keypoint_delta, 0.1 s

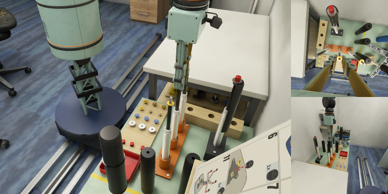R 115 439 594, 0 100 0, -39 0 -92, 23. Base. Camera 799, 0 65 76, 100 0 0

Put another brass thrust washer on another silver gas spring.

R500500500504500508497500492 B500500500
